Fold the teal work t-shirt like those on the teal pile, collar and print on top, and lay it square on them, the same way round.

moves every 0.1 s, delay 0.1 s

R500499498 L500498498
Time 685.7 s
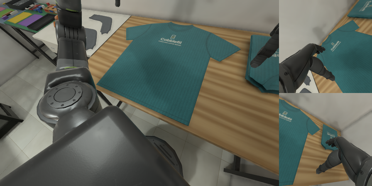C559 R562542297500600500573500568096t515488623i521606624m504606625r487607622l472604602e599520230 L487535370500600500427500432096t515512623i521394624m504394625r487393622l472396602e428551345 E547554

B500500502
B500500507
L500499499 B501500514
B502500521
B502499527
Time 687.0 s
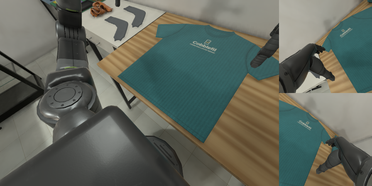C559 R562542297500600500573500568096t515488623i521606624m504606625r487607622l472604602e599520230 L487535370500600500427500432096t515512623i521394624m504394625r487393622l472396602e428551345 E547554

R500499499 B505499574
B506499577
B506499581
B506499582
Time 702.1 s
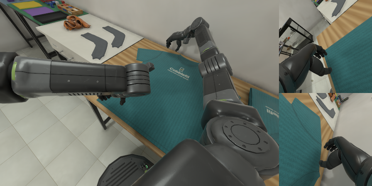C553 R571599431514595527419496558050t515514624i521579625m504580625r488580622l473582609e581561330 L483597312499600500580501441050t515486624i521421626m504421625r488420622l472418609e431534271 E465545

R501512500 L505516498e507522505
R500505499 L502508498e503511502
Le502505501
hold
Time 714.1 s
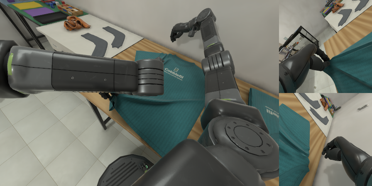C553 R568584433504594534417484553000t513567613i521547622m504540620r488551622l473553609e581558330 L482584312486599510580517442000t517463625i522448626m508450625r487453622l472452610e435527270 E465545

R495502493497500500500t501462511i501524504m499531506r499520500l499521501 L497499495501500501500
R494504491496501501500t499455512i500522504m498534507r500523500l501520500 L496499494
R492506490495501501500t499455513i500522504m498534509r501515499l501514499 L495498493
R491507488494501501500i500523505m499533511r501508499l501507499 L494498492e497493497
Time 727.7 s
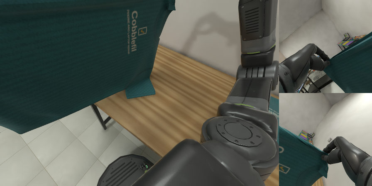C553 R524511374453571553453430553001t514535625i521551626m504552626r487547622l472548609e605553315 L414511278454571553547570446000t517462624i522447626m508449626r487453622l472452610e387504188 E465545

R485471475504503503500 L472471487504503504500e488526481
R485471474504504503500 L473472487504503503500e490524482
R484472473504504503500 L473473487504503503500
R484471473504503503500 L473472487505503503500
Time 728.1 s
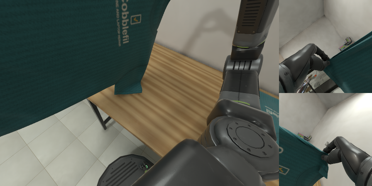C553 R518499365453566559459425552001t514535625i521552626m504552626r487547622l472548609e594551324 L403500273453566558541575448000t517462624i522447627m508449626r487453622l472452610e382514181 E465545

R484472473504503503500 L473472487505504503500
R485473473504503503500 L474473487504504503500
R486476476503503502500 L477476488503503502500
R489480480503503502500 L480480490503502502500
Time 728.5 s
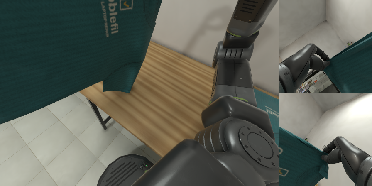C553 R512488354453560564465420549001t514535625i521552626m504552626r487547622l472548609e582544331 L393488269454561564535579450000t517462624i522447627m508449626r487453622l472452610e381521174 E465545

R492484485 L485485492503502502500
R494488489502501501500 L490489494
R497493493 L495493497
hold
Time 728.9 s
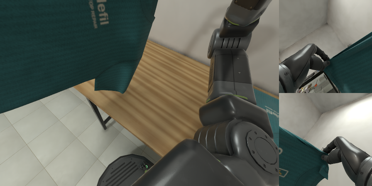C553 R508482348454558567468418548001t514535625i521552626m504552626r487547622l472548609e575537333 L386482266454558568532582452000t518461624i522447627m508449626r487453622l472452610e381524171 E465545

hold
hold
hold
hold
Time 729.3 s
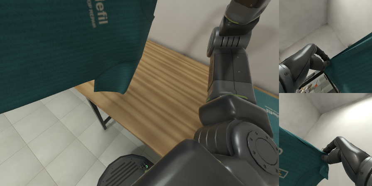C553 R507481347454557568468418547001t514535625i521552626m504552626r487547622l472548609e574536333 L386481266454558568532582452000t518461624i522447627m508449626r487453622l472452610e381524171 E465545

hold
hold
hold
E514496
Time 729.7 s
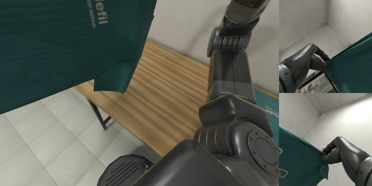C553 R507481347454557568468418547001t514535625i521552626m504552626r487547622l472548609e574536333 L386481266454558568532582452000t518461624i522447627m508449626r487453622l472452610e381524171 E465545

E541488
E575479
E600471
E608469
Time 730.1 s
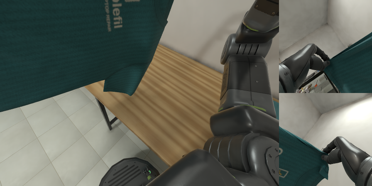C551 R524482344464557573475418551001t514535625i521552626m504552626r487547622l472548609e588536321 L392482281464558573525582448000t518461624i522447627m508449626r487453622l472452610e374525187 E473543

E597472
E567481
hold
hold
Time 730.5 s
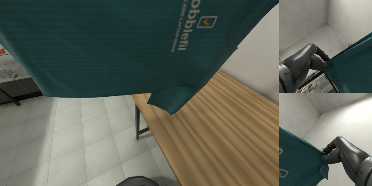C546 R568484323496557582497418557001t514535625i521552626m504552626r487547622l472548609e618538276 L422484318497558582502582442000t518461624i522447627m508449626r487453622l472452610e368526240 E497536

hold
hold
hold
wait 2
B500501498
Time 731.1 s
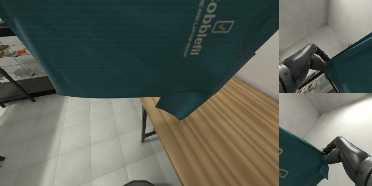C545 R573484319500557582500418557001t514535625i521552626m504552626r487547622l472548609e620539270 L426484322501558582499582442000t518461624i522447627m508449626r487453622l472452610e369527246 E500535

B500504491
L499499499 B499507482
R499499499500501500500 B499511474
B499514466
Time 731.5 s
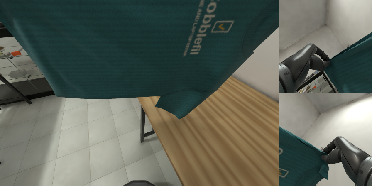C545 R573484319500557582500418557001t514535625i521552626m504552626r487547622l472548609e620539271 L426484322501558582499582442000t518461624i522447627m508449626r487453622l472452610e368527245 E500535

B499518458
B498520452
B498523446
B498526439
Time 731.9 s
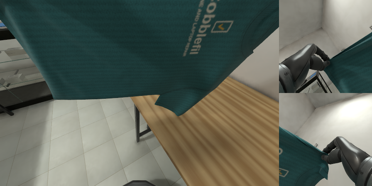C545 R573484319501557582501418557001t514535625i521552626m504552626r487547622l472548609e620538272 L426484322501558582499582442000t518461624i522447627m508449626r487453622l472452610e369527244 E500535

B499528433
B499530428
B498531425
B498533420
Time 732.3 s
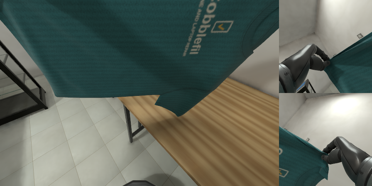C545 R573484319501557582501418557001t514535625i521551626m504552626r487547622l472548609e620538274 L426484322501558582499582442000t518461624i522447627m508449626r487453622l472452610e369527242 E500535

Lt503459476 B499533420
B499535417
B499535417
B498535416
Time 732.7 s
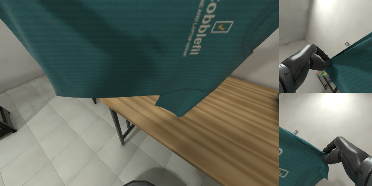C545 R573484319501557582501418557001t514535625i521551626m504552626r487547622l472548609e620539274 L426484322501558582499582442000t519461624i522447627m508449626r487453622l472452610e369527242 E500535

B498534418
B499533421
B499533422
B498531426
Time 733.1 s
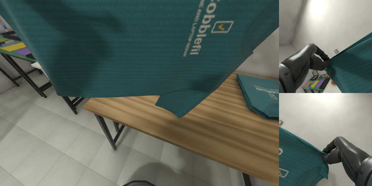C545 R573484319501557582501418557001t513535625i521551626m504552626r487547622l472548609e620539274 L426484322501557582499582443000t519461624i522446627m508449626r487453622l472452610e369527243 E500535

B498529431
B499527435
B499525441
B499522448
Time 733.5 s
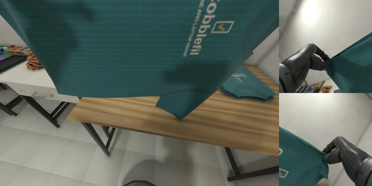C545 R573484319501557582501418557001t513535625i521551626m504552626r487547622l472548609e620539273 L426484322501558582499582442000t519461624i522446627m508449626r487453622l472452610e369527244 E500535

B498519455
B498515462
B499512470
B500509478
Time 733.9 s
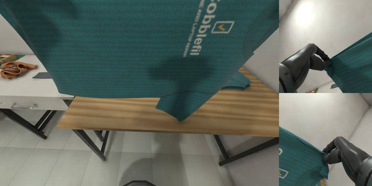C545 R573484319501557582501418557001t513535625i521551626m504552626r487547622l472548609e620539271 L426484322501558582499582442000t519461624i522446627m508449626r487453622l472452610e369527245 E500535

Lt502459476 B500506487
B499503494
hold
hold
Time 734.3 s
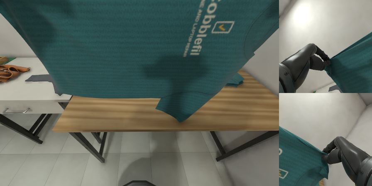C545 R573484319501557582501418557001t513535625i521551626m504552626r487547622l472548609e620538270 L426484322501558582499582442000t520461624i522446627m508449626r487453622l472452610e369527246 E500535

hold
hold
hold
hold
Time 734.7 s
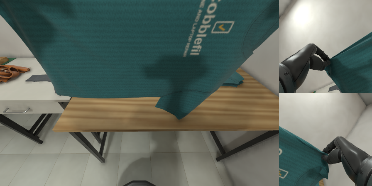C545 R573484319501557582501418557001t513535625i521551626m504552626r487547622l472548609e620538270 L426484322501558582499582442000t520461624i522446627m508449626r487453622l472452610e368527246 E500535

hold
hold
hold
hold
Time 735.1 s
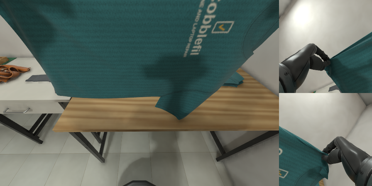C545 R573484319501557582501418557001t513535625i521551626m504552626r487547622l472548609e620538270 L426484322501558582499582442000t520461624i522446627m508449626r487453622l472452610e369527246 E500535

hold
hold
hold
hold
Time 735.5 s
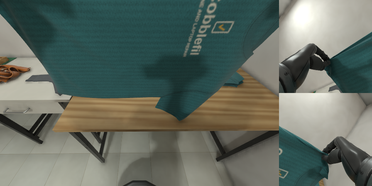C545 R573484319501557582501418557001t513535625i521551626m504552626r487547622l472548609e620538270 L426484322501558582499582442000t520461624i522446627m508449626r487453622l472452610e369527246 E500535

hold
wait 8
R500502504499500500500t504527490i499486494m500491496 L500501503499500500500t501462478i497526487
R500505510497500500500t504528489i499485494 L500504508497500500500t501465482i497524489m497510495
R499509516495500500500m500490495 L500508514496500500500t500468484i497522490
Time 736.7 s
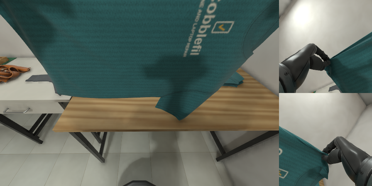C545 R573484320501558582501418558001t513535625i521551626m504552627r487547622l472548609e620539270 L426484322501558582499582442000t519461624i522446627m508449626r487453622l472452610e369527246 E500535

R500511521494499500500t504529488i496484493 L500511518495500500500t500470486i498521491m497509495
R500514525493499500500i494486494m501489495 L500514522493499500500t500472486i498520491
R500516528492499500500 L500516525492499500500t500473488m499508496
R500518528492500500500i499484493 L500518527491500500500t500474488i498520492
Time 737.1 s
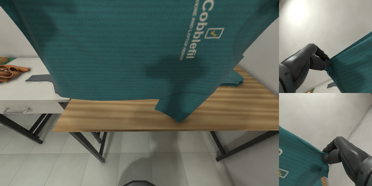C545 R573489328500564577500423564001t513535625i521551626m502552627r487547622l472548609e619540272 L426489329500564577500577436000t519461624i521446627m505450625r487453622l472452610e370526249 E500535

R500519528492500500500t503530488i493486494 L499519527491500500500i499520492m500507496
R500521527492500499500m502489494 L499520526492500500500t500475489i498519492
R500521526491500500500i502484493 L500521525492500500500e505498510
R500522525491500500500 L500522525491500500500t501475489m501506497
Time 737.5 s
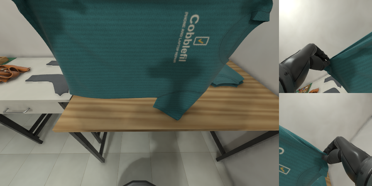C545 R572498339500573568500432573001t513535625i517551626m502551627r488547622l472548609e616543275 L426498340500573568500568427000t517461624i519446627m504451625r487453622l472452610e372526255 E500535

R501522524492500500500 L500521524491500500500
R501523524492500500500i501483493 L499523524492499500500
R500523524492500500500 L499524524492499500500
R500523524491500500500 L499524524492500500500
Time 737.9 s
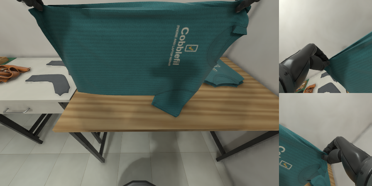C545 R573508350500581559500441581001t514536625i519552626m502551627r488547622l472548609e614546278 L427508350500581559500559419000t517461624i517445626m504451625r487453622l472452610e375526259 E500535

R500524524492501500500 L500523524492500500500
R500523524492500500500 L500523524492500500500
R501524524493500499500 L500523525492500500500e510499515
R501523524493500500500 L499523525493500500500e510499514
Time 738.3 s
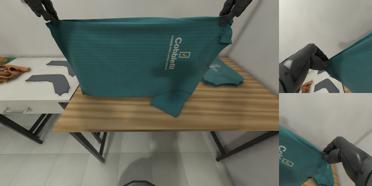C545 R572518360500588548500452588001t514536625i520552626m502551627r488547622l472548609e611548282 L427518360500588548500548412000t517461624i517446626m504451625r487453622l472452610e378526265 E500535

R500523524493500500500 L499523524493500500500
R500522525493500500500e490502508 L499523524493500500500
R500523525493500500500e490501508 L500523525493500500500
R501523524493500500500 L500523525494499500500
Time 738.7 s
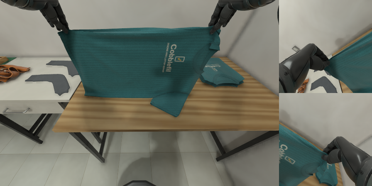C545 R572528370500592539500461592001t514536625i520552626m502551627r488547622l472548609e607550285 L426528370500592539499539408000t517461624i517446626m504451625r487453622l472452610e382526271 E500535

R500524524494500500500 L500523525494499500500
R500523525494500500500 L499522524494500500500
R500522524494500500500 L499523524494500500500
R500520521495501499500 L499520521495500500500
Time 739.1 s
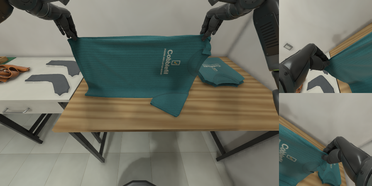C545 R572538380500595530500470595001t514536625i520552626m502551626r488547622l472548609e602550289 L427538380500596530500530404000t517461624i517446626m504451625r487453622l472452610e388528279 E500535

R500517518496501499500 L500517518496500500500
R501513513497500500500 L500512513497500500500t501475489
R501508509 L500508509
R501503504500500500500 L500503504
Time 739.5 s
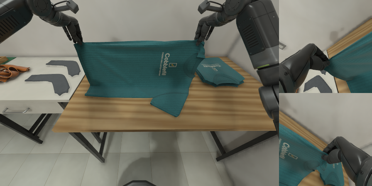C545 R573546387500597523500477597001t514535625i520552626m502551626r488547622l472548609e596550292 L427546388500597523500523403000t517461624i517446626m504451625r487453622l472452610e394530284 E500535

L500500500
hold
hold
hold
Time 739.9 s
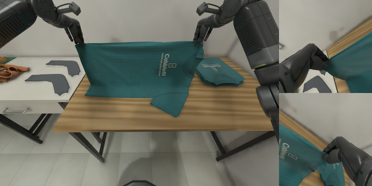C545 R573547389500597523500477597001t514535625i520552626m502551626r488547622l472548609e595550293 L427547389500597523500523403000t517461624i517446626m504451625r487453622l472452610e395530285 E500535

hold
hold
hold
hold
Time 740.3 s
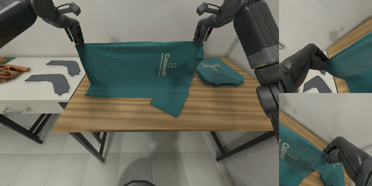C545 R573547389500597523500477597001t514535625i520552626m502551626r488547622l472548609e595550293 L427547389500597523500523403000t517461624i517446626m504451625r487453622l472452610e395530285 E500535

hold
hold
hold
hold
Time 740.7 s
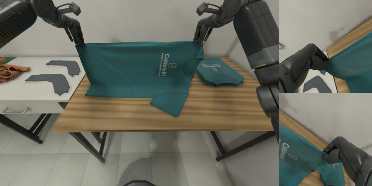C545 R573547389500597523500477597001t514535625i520552626m502551626r488547622l472548609e595550293 L427547389500597523500523403000t517461624i517446626m504451625r487453622l472452610e395530285 E500535

hold
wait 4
R500499497 L500498498 B501500500
R500499496 L500498497 B502500500
R501499496 L500499495 B503500500
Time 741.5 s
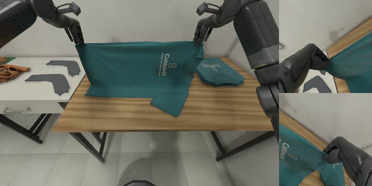C545 R573547389500597523500477597001t514535625i520552626m502551626r488547622l472548609e595550293 L427547389500597523500523403000t517461624i517446626m504451625r487453622l472452610e395530286 E500535

R501499495 L500499494 B504500500
R501499493 L500498493e497498498 B506500500
R500499491 L499498492e497497496 B507500500
R501498490 L499499491 B508500500
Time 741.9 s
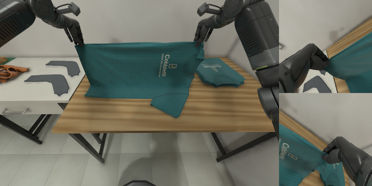C545 R573548387500597523500477597001t514535625i520552626m502551626r488547622l472548609e597551292 L427547387500597523500523403000t517461624i517446626m504451625r487453622l472452610e394530285 E500535

R501498489 L500500489 B509500500
R501498488 L500498488 B510500501
R500499488 L500498488 B510500501
R501499486 L500499487 B511500500
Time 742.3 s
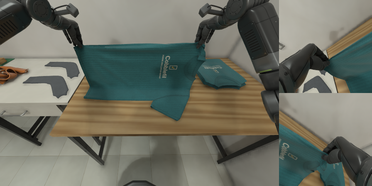C545 R573548383500597523500477597001t514535625i520552626m502551626r488547622l472548609e599552291 L427548384500597523500523403000t517461624i517446626m504451625r487453622l472452610e391530282 E500535

R501498485 L500499485 B513500500
R501499484 L500499484 B514500500
R501499485 L500499485 B514500501
R501499483 L500499484 B514500501
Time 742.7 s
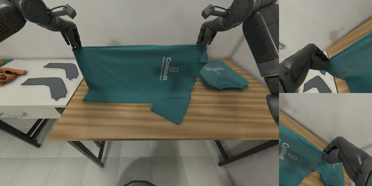C545 R573548378500597523500477597001t514535625i520552626m502551626r488547622l472548609e603554288 L427548379500597523500523403000t517461624i517446626m504451625r487453622l472452610e387531279 E500535

R501498481 L500498482 B515500501
R501498481 L501498481 B516500500
R501499482 L501498482e493498491 B516500500
R501500482e510500492 L500499482e493498490 B516500500
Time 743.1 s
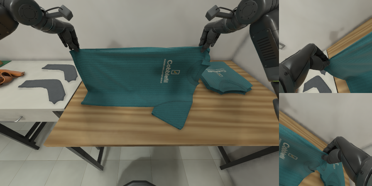C545 R573548371500597523500477597001t514535625i520552626m502551626r488547622l472548609e607556286 L427548372501597523500523403000t517461624i517446626m504451625r487453622l472452610e383531275 E500535

R501499480 L500499481 B517500500
R501497479 L500498480 B518500501
R501499481 L500499481 B517500501
R500499481 L500499481 B517500501
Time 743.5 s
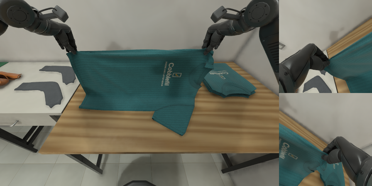C545 R573547364500597523500477597001t514535625i520552626m502551626r488547622l472548609e611557282 L427547365500597523500523403000t517461624i517446626m504451625r487453622l472452610e380531271 E500535

R501498479499501500500 L500498480499501500500 B517500500
R501498480 L500498481 B517500500
R501499481 L500499482 B517499500
R501499481 L501498482 B517499501
